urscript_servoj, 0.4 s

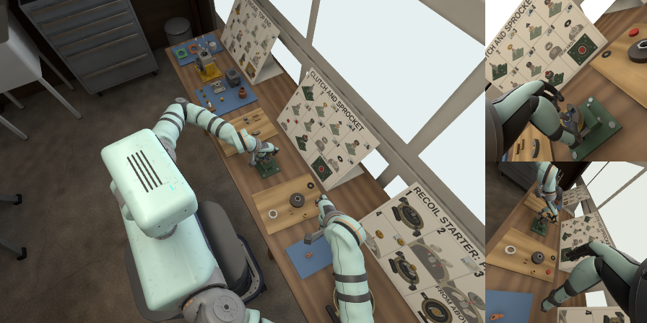R joints 60 61 -38 120 111 -86 31, 416 -120 1128, 0 0 -100, 47 88 0, 81, tips 13 -10 103, 18 89 104, 3 90 105. L joints 34 63 -46 128 58 -89 95, 421 216 961, 0 -5 -100, -100 0 0, 29, tips 13 -10 91, 13 -68 92, 5 -36 60. Torso joints 329. Base. Camera 141 -257 1950, 16 45 -88, 90 -44 -6
servoj([1.0431, 1.0566, -0.6632, 2.1016, 1.9298, -1.5000, 0.5389]) # right
rq_move(0) # right
set_thumb([0.013, -0.010, 0.103]) # right
set_index([0.018, 0.089, 0.104]) # right
set_middle([0.003, 0.090, 0.105]) # right
servoj([0.5979, 1.0965, -0.8064, 2.2414, 1.0184, -1.5615, 1.6604]) # left
rq_move(162) # left
set_thumb([0.013, -0.010, 0.091]) # left
set_index([0.013, -0.068, 0.092]) # left
set_middle([0.005, -0.036, 0.060]) # left
set_torso([0.329])
set_base([0.000, 0.000, 0.0000])

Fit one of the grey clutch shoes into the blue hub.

servoj([1.0428, 1.0561, -0.6632, 2.1000, 1.9301, -1.5000, 0.5373]) # right
servoj([0.6676, 1.0517, -0.8196, 2.1901, 1.0674, -1.6221, 1.6580]) # left
rq_move(161) # left
set_thumb([0.013, -0.011, 0.091]) # left
set_index([0.012, -0.068, 0.092]) # left
set_middle([0.005, -0.036, 0.062]) # left
